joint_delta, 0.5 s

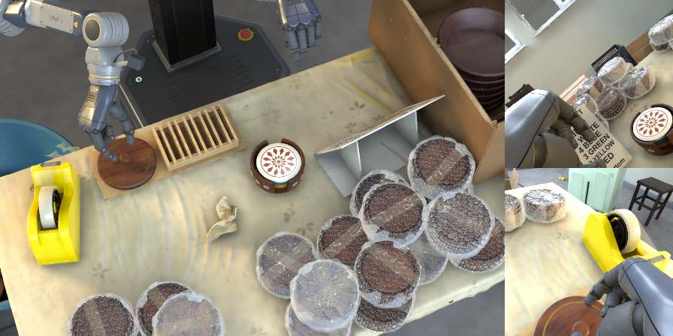R joints 80 62 -83 115 26 -85 100, 492 -378 77, 41 18 -89, 41 -91 1, 19, tips 15 23 125, 15 71 126, 6 43 75, -10 41 66, -21 39 59. L joints -33 40 5 110 -14 -89 5, 531 -5 189, 40 -10 -91, -88 23 -41, 12, tips 15 -28 124, 15 -66 125, 7 -44 74, -10 -40 66, -22 -39 60. Torso joints 424. Camera 1364 -508 1408, -46 22 -86, 46 89 -2

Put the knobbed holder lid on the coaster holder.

R516468464491460529500499t500500500i500500500m500500500r500500500l500500500 L501500500499500500500499t500501500i500500500m500500500r500500499l500500500
